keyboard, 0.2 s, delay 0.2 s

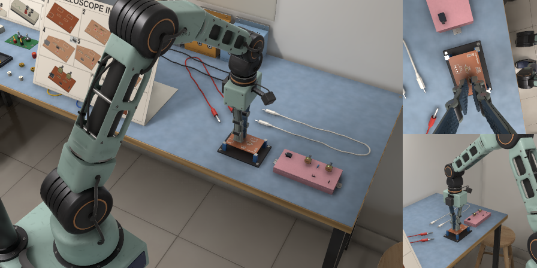R 99 917 962, 1 100 0, -49 0 -87, 10. Base. Camera 1752, 0 69 72, 100 1 0

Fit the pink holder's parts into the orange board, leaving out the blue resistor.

> d17 r12 s7
